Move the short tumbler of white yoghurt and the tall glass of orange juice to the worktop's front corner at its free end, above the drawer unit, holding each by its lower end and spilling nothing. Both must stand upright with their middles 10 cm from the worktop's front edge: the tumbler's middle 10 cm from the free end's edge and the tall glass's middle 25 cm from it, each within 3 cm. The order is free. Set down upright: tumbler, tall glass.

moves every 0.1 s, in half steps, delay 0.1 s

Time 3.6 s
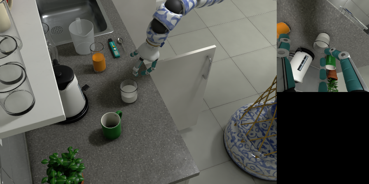C551 R499743477467594490536503407074t500402639i512507647m479512647e567687531

R506510502496504504500e530630436
R506514505497506503500e534622429
R505516507496506504500e534610429
R508522509e538596433
R509526511499506504500e541584435
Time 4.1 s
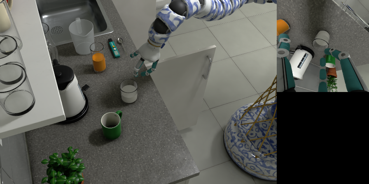C551 R499743475464592487536501407074t500402639i512507647m479512647e572704523

R512526511e539566444
R510522506502504504500e530546457
R508514499500502506500e524532467
R505508494e521524473
R505506494500500506500e518522476
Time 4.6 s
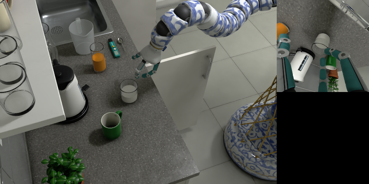C551 R500747477461591487534502406074t500402639i512507647m479512647e578714514

R505508494500500506500e520522478
R508510494499500507500e527528473
R512516489496500510500e544542456
R518524486495500514500e563556441
R520534486495500517500e574564435
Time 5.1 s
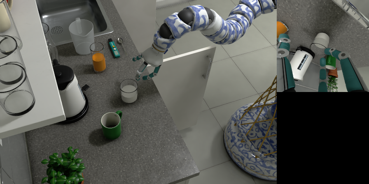C551 R501750475456589485534501406074t500402639i512507647m479512647e585720507

R522536487496502520500e581564436
R526542486494502522500e587568435
R529546483493502526500e595578432
R534556480495500527500e599590433
R531556480495500530500e599596443
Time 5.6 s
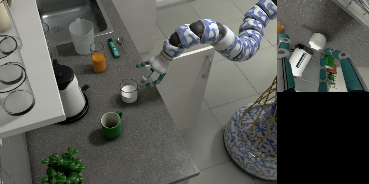C551 R505758471443580481534502406074t500402639i512507647m479512647e602734494

R531556480495502530500
R525538484494502524500
R516524491
hold
Re501522496
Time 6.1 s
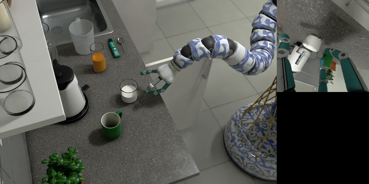C551 R509766469433571479533503406074t500402639i512507647m479512647e616746489

Re497518497
hold
R500500497
R490508494
R475518489501500501500
R455534484
